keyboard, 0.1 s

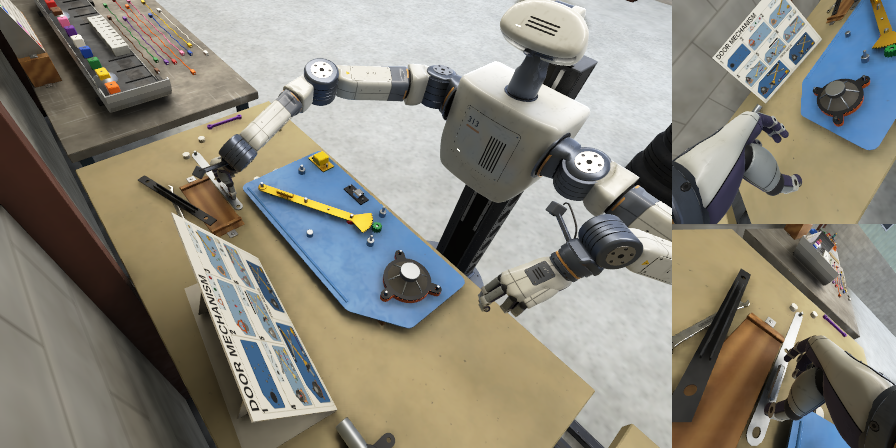R -283 802 787, 0 100 0, -62 0 78, 49, tips 15 3 125, 15 90 125, 7 44 74, -10 40 66, -22 39 60. L 381 665 362, 0 100 0, 97 0 23, 60, tips 15 -9 125, 24 -85 125, 6 -84 125, -10 -40 66, -22 -39 59. Base. Camera 826, 5 77 63, 100 -6 0

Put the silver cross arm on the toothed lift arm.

R> f2 x1 L> x1
